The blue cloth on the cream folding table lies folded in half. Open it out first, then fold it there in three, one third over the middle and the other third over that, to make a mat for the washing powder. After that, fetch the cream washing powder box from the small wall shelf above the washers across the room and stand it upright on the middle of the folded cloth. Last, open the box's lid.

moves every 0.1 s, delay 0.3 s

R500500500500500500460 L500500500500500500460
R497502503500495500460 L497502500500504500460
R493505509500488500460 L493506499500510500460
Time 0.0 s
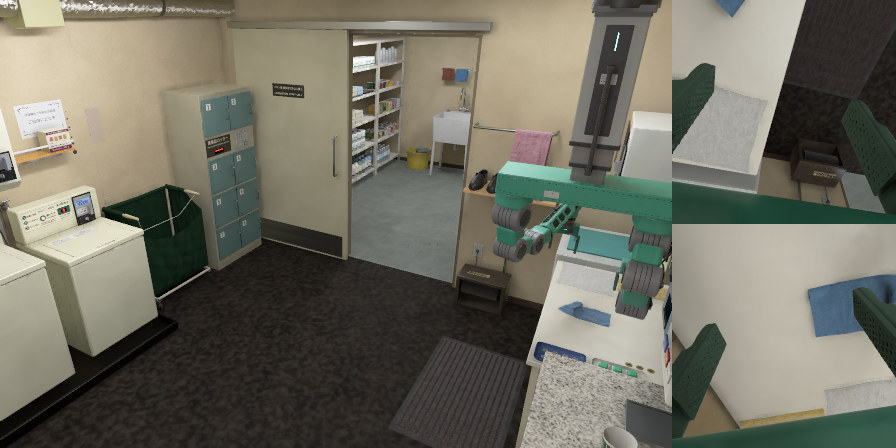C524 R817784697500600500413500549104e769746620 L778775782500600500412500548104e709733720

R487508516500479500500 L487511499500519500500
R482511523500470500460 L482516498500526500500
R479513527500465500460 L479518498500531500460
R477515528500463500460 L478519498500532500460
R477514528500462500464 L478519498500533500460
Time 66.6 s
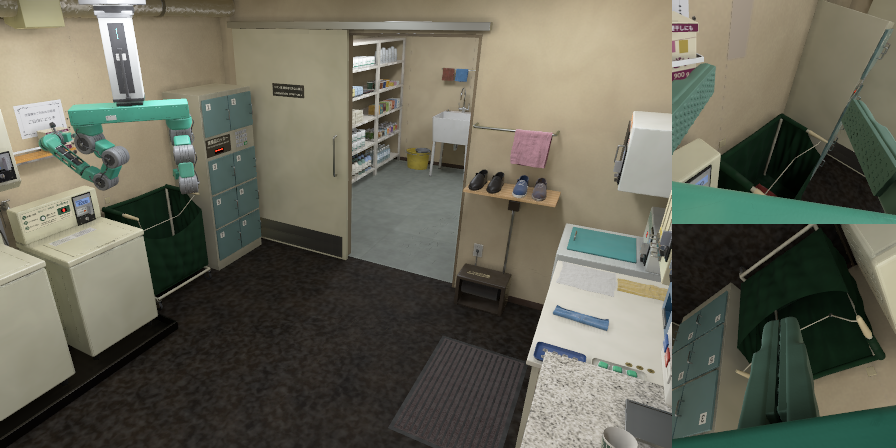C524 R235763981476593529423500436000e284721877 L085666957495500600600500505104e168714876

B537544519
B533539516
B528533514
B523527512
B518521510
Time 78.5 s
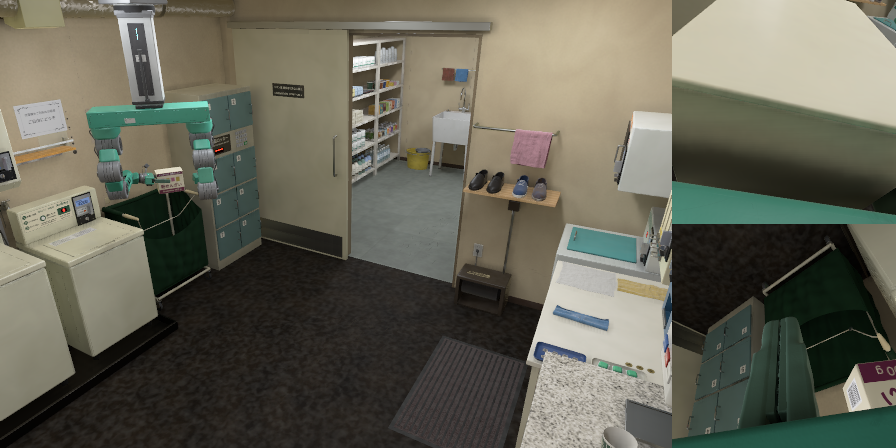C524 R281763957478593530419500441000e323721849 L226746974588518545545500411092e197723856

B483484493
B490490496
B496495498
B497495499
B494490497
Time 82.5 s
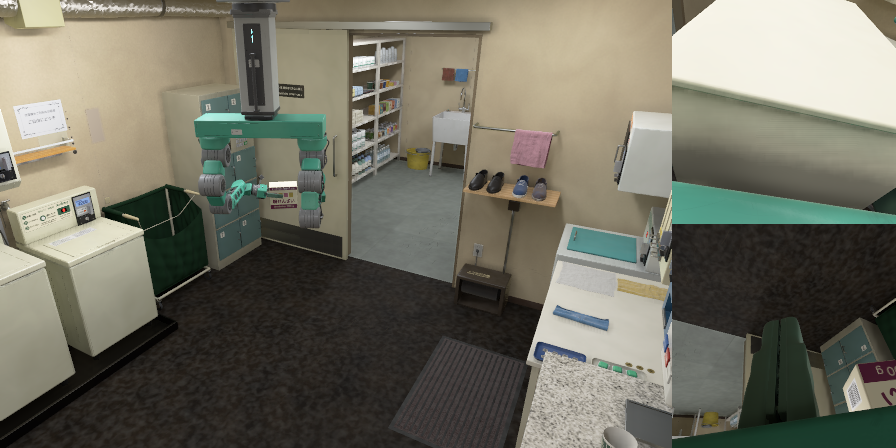C524 R465763872490593536404500471000e469721756 L419746907598518512512500401092e352723805

B476433480
B477435480
B478437481
B479441482
B481446484
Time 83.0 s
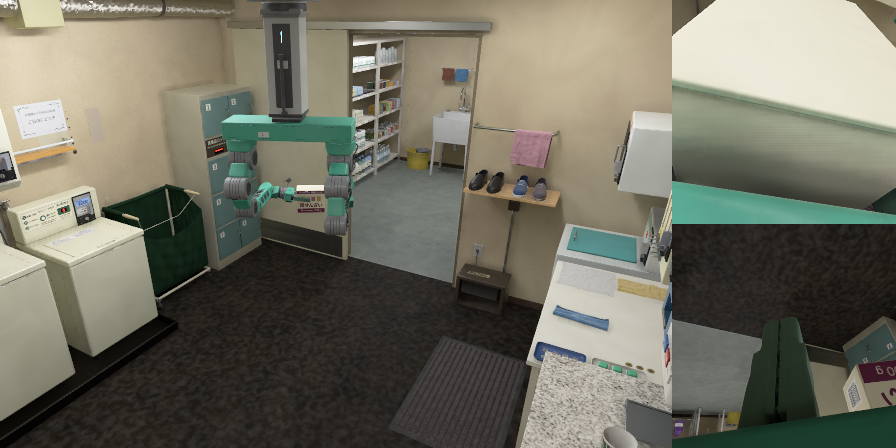C524 R505763852492593536402500478000e499721737 L461746891598518505505500400092e387723794

B483453486
B486460488
B489467490
B492475493
B494483495
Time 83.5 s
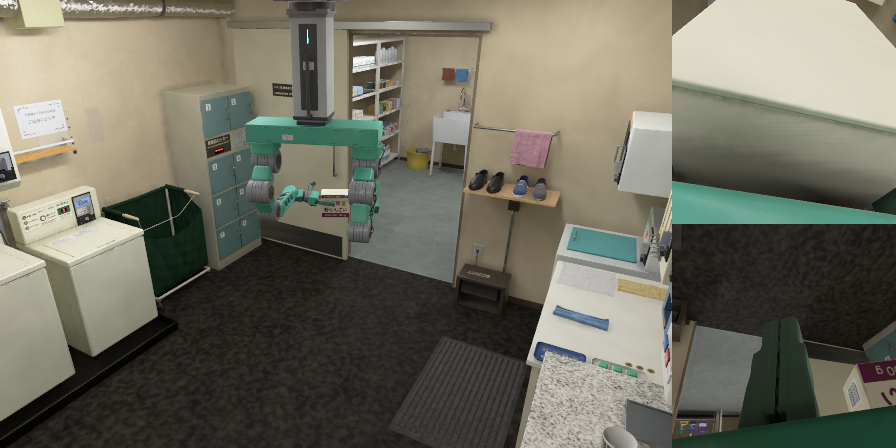C524 R537763834495593537401500485000e524721719 L496746874598518499499500400092e416723783

B497492497
B499495498
B499491498
B498482495
B497472492
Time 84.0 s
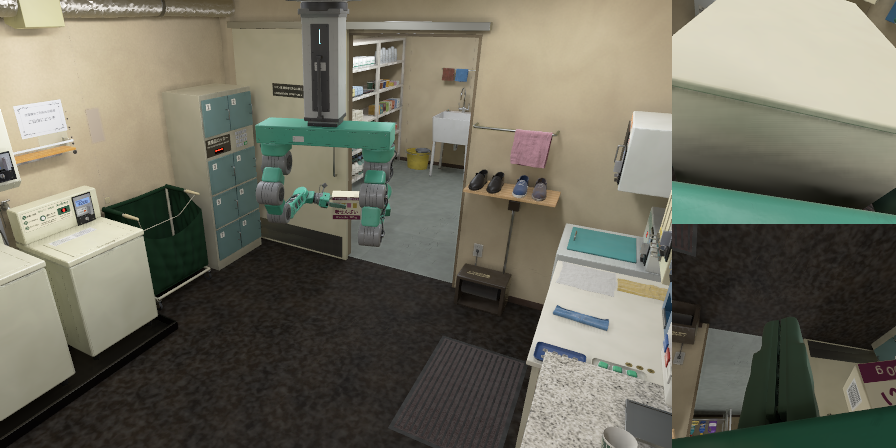C524 R549763826495593537401500487000e534721711 L509746867598518496496500400092e427723778

B496462489
B495454487
B495448486
B494442484
B493438482
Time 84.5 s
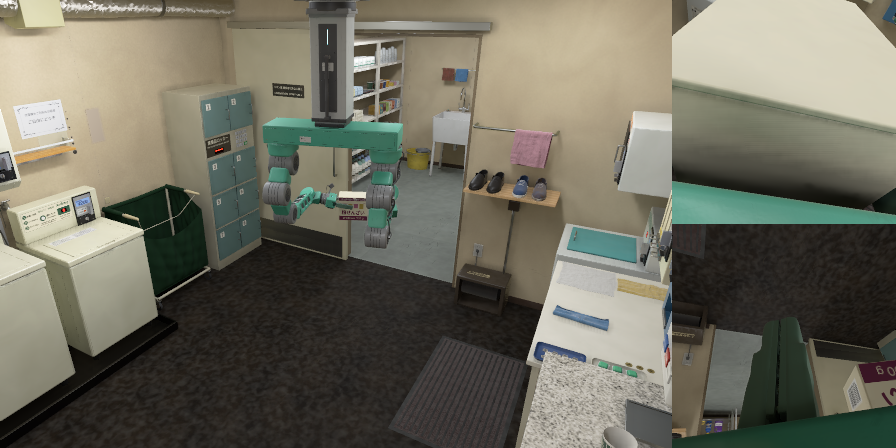C524 R560763821496593537401500489000e543721707 L521746864598518494494500400092e437723776

B493434481
B493430480
B492428480
B492427480
B492428480
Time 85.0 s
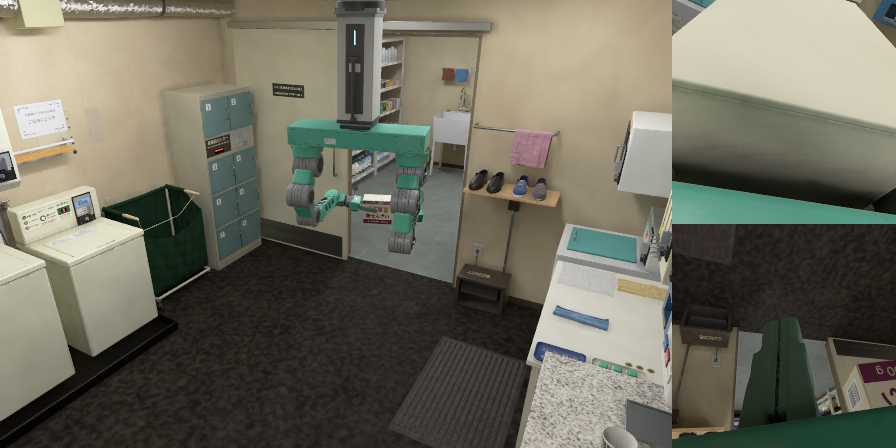C524 R592763806498593537400500495000e568721693 L556746851598518488488500401092e467723769

B492430480
B492433481
B493438482
B494442483
B495449485
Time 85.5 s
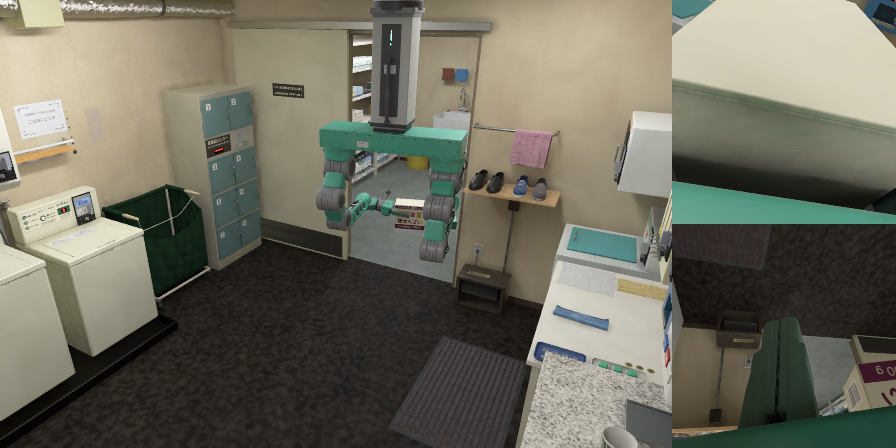C524 R631763785501593537400500503000e598721674 L598746833597517481481500402092e502723757

B496457488
B496464490
B497472492
B498481495
B499490497
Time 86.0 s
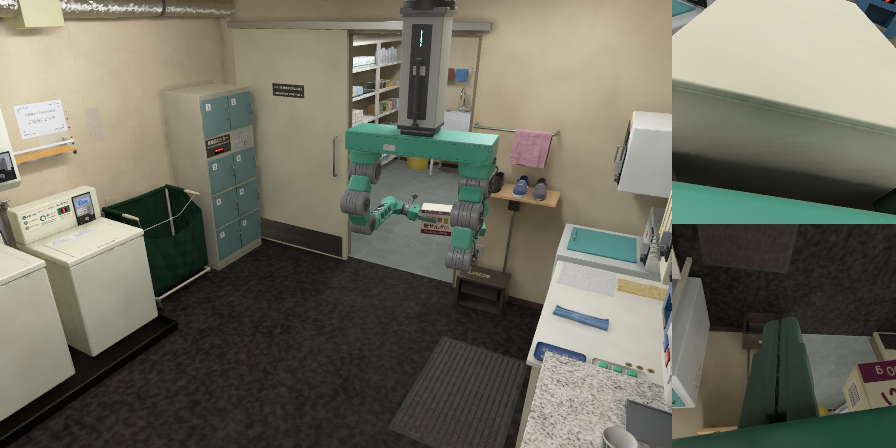C524 R659763767503593537400500508000e619721659 L629746817595518476475500403092e529723747

B500495498
L499499501 B502492498
B503483496
B504472493
B504463490
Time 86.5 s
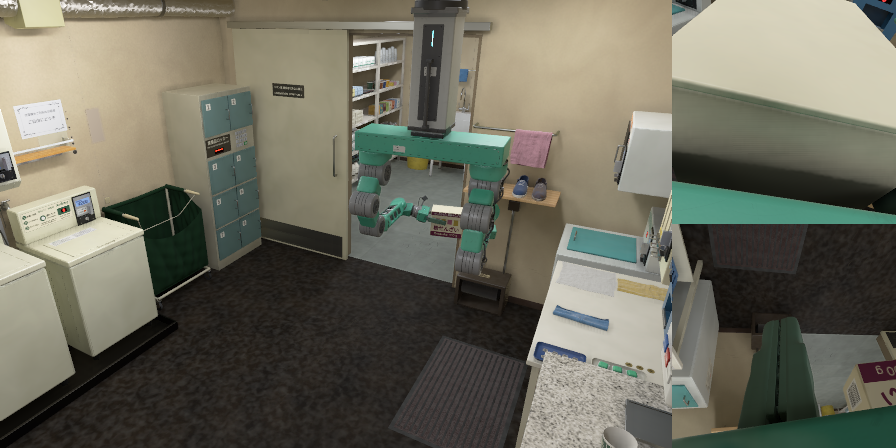C524 R667763761504593537401500510000e626721653 L638746811595518474474500404092e538723743

B505456488
B506449486
B507443484
B508438483
B508435482
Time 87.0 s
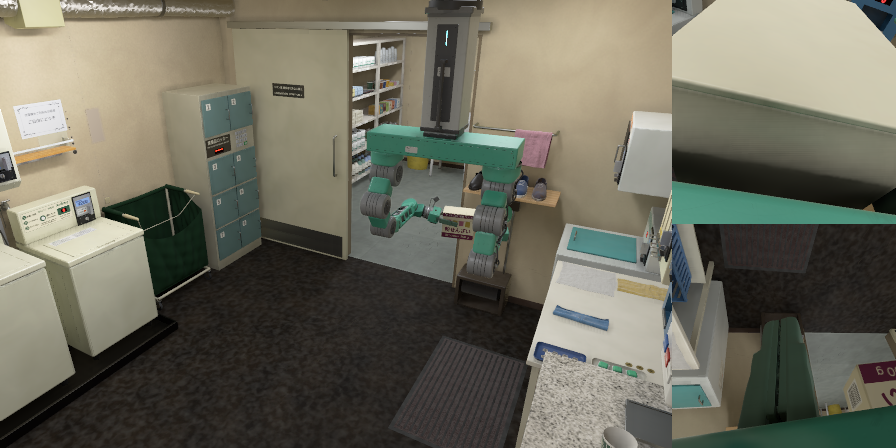C524 R683763755505593537401500513000e639721648 L655746805594518471471500404092e553723740

B509430481
B509429480
B509428480
B508429480
B508430481
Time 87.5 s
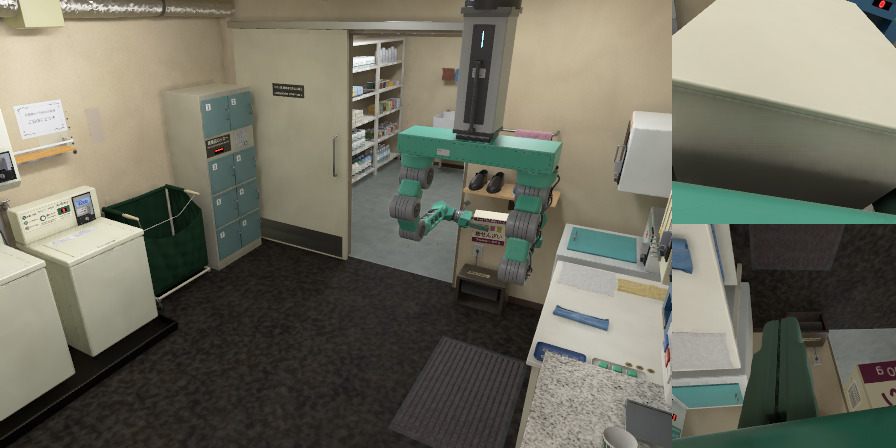C524 R716763738507593536402500519000e665721634 L691746790592518465465500406092e585723731

B508433481
B508436482
B507442484
B507448486
B506455488
